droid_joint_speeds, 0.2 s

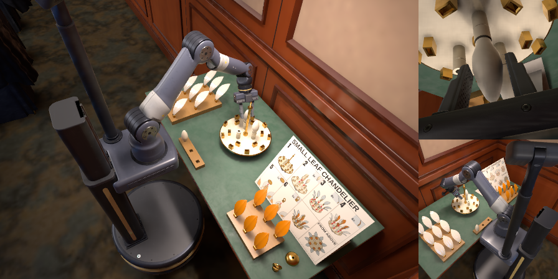R joints -9 55 70 -29 69 -55, 572 -20 128, -10 -47 -88, 98 -22 0, 42. Torso joints 559. Base. Camera -55 -752 1096, 31 55 -78, 88 -48 1

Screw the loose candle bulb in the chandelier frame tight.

[-0.06, -0.40, 0.81, -0.57, -1.12, -1.14, 0.62, 0.000, 0.000, 0.000, 0.00]
